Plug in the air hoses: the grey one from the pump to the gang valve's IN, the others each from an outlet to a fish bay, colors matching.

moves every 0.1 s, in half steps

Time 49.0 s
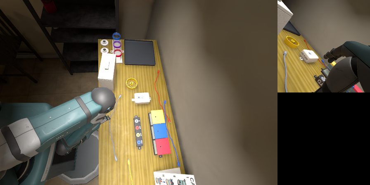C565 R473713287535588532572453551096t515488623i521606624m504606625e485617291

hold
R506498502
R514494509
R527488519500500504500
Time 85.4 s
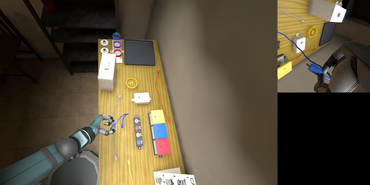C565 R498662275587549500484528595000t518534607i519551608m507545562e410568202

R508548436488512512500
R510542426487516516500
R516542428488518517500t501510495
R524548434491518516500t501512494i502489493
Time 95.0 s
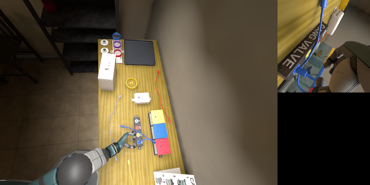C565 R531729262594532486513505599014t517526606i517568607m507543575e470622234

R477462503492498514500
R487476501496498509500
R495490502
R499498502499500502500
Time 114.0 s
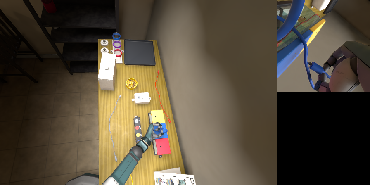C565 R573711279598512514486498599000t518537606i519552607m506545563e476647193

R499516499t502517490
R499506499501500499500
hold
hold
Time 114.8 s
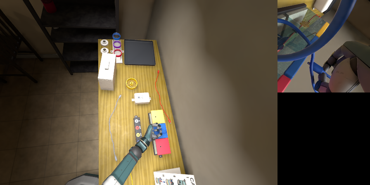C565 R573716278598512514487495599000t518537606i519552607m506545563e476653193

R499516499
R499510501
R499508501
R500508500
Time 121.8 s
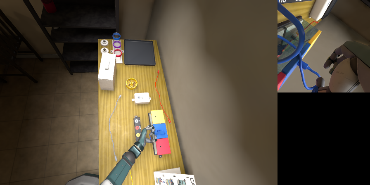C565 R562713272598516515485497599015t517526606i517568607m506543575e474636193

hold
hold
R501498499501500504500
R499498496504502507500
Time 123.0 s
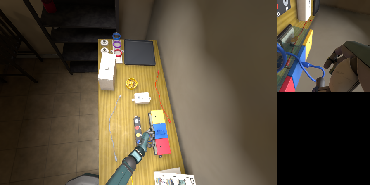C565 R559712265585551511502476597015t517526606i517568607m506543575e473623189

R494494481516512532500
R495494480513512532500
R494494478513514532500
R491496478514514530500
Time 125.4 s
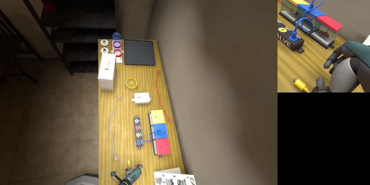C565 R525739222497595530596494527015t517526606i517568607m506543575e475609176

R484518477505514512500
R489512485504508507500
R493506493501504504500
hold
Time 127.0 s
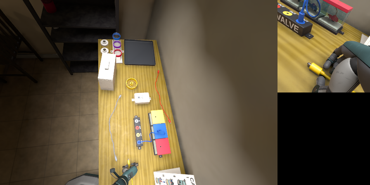C565 R521754224492594532597500525011t517529606i518566608m506543574e478621182

R499500499t500505500i500495500
hold
Ri500495500
Ri501495500
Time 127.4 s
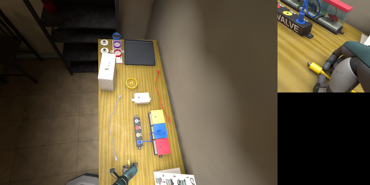C565 R521754224492594532597500524004t517533606i518561608m507543574e478621181

R500498500t500501500i501495500
Rt500501500i501495500
Rt500502500i500495500
Rt500503500i500495500
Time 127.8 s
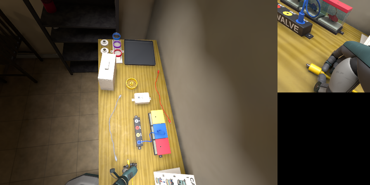C565 R521753224492594532597500524000t517535607i519555609m507543574e478621181

Rt500503500i500495499
Rt501502498i501496498
Rt501509495i502491494m500500497
Rt502515491i503486490
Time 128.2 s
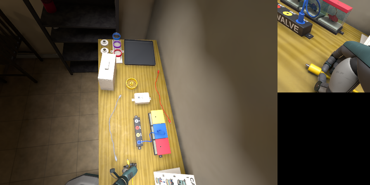C565 R521753224492594532597500524000t518536606i519553608m507543573e478620181

Rt502516491i503485490m500500497
Rt502516491i503485490m500500497
Rt501512493i502488492m500500497
Rt501508496i501492495m500500497
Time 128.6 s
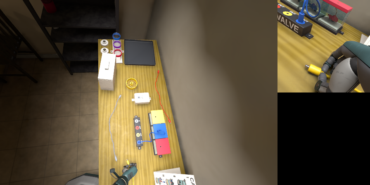C565 R521753224492594532597500524000t518537606i520552608m507543569e478621181

Ri501492496m500500497
Rm500500497
Ri496494496m500500497
hold
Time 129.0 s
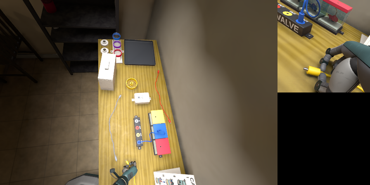C565 R521753224492594532597500524000t517536606i521552608m507544565e478621181

R500496500t501510495i498492495m500501498
R500486500t502509496m500501498
R500470500
R499456499499498499500
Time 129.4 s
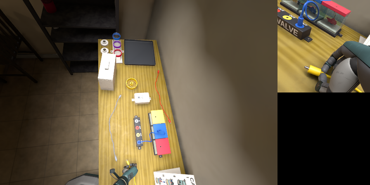C565 R521749224492594532597500525000t517536606i519552608m507544563e477618181

R496446501497496497500
R496438504496492496500
R493436507492484491500
R488440511489478488500
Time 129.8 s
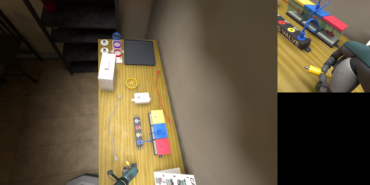C565 R520736225495596527594496533000t517536606i519552608m507544563e473607178

R487446512487474485500
R485452513485472484500
R484456515485470484500
R485456513485472484500
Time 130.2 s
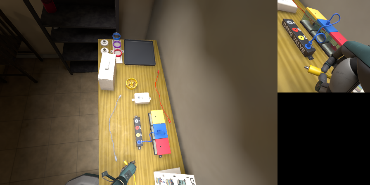C565 R517726227502599516584490553000t517536606i519552608m507544563e466599176

R485456513487472482500
R482458513487472482500
R482458513485472481500
R485458513485472481500
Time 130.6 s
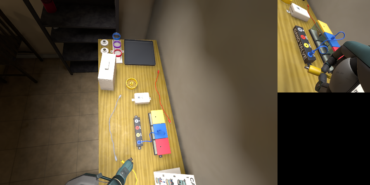C565 R515716229513599508569485571000t517536606i519552608m507544563e460592174

R485456513485472481500
R485454513485472481500
R484452512487472482500
R482452513487472482500
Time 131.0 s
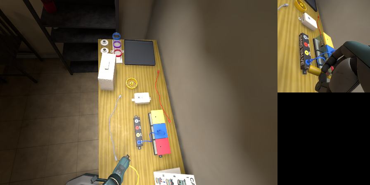C565 R512706232526597501551485585000t517536606i519552608m507544563e454586171

R482450513485472481500
R484448512485472481500
R484444512487474480500
R484442512488474481500
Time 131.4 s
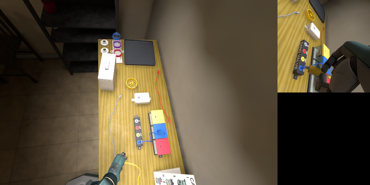C565 R509695234541591498530488595000t517536606i519552608m507544563e447580166

R484440512487474480500
R484438512487472480500
R484436512487474480500
R484432512487474480500
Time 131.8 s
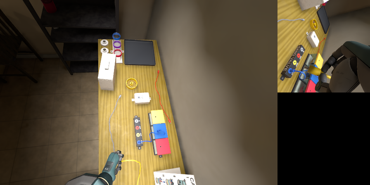C565 R506681237554584499509495599000t517536606i519552608m507544563e439575160

R484428512487474480500
R484428512488474478500
R484430512487474477500
R484430512487474477500
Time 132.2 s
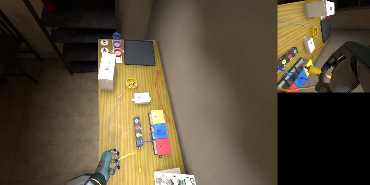C565 R503665239568574504489505599000t517536606i519552608m507544563e431571153

R484428512488474478500
R484428512488476478500
R484428512487476477500
R485428511488476475500
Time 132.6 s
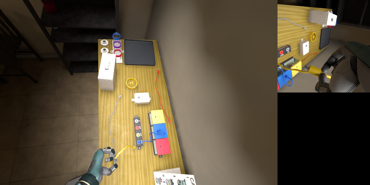C565 R500649242578562511473517595000t517536606i519552608m507544563e425569146

R485432511490476477500
R487440509490480480500
R490452507494484484500
R494470505496490490500
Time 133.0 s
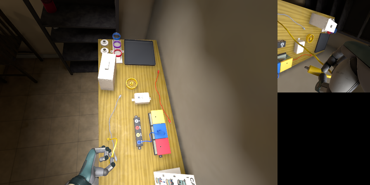C565 R498637244584551519463527589000t517536606i519552608m507544563e421568141

R496482504497494494500
hold
hold
hold
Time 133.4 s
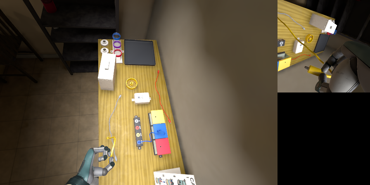C565 R498635244584550520462529588000t517536606i519552608m507544563e421568140

hold
B501500499
B509500494
B521500486
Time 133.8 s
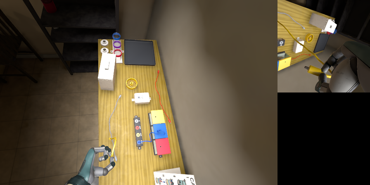C565 R498635245584550519463528588000t517536606i519552608m507544563e421568141

B534499477
R500502506 B544499469
B553498464
B560498459
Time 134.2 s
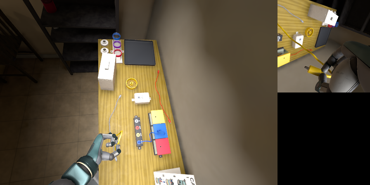C565 R505635256586550511472529592000t517536606i519552608m507544563e417568158

B563497457
B564497457
B562498459
B557498463
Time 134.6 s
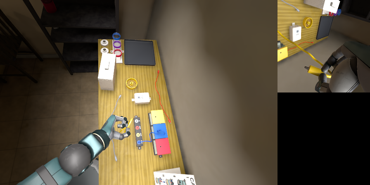C565 R514635271587550500484529594000t517536606i519552608m507544563e415568185

B549498466
B539499473
B528499482
R499498497 B515500490
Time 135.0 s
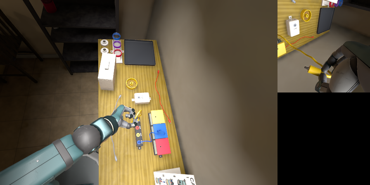C565 R520635279586550493491529595000t517536606i519552608m507544563e415568202

hold
hold
hold
hold
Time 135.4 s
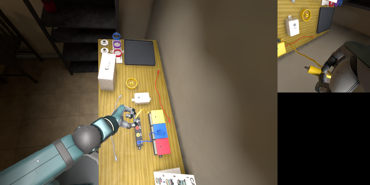C565 R520635279586550493491529595000t517536606i519552608m507544563e415568203

hold
hold
hold
hold
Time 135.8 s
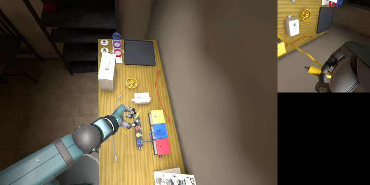C565 R520635279586550493491529595000t517536606i519552608m507544563e415568203

hold
hold
R493500508500498500500
R486502520500494500500
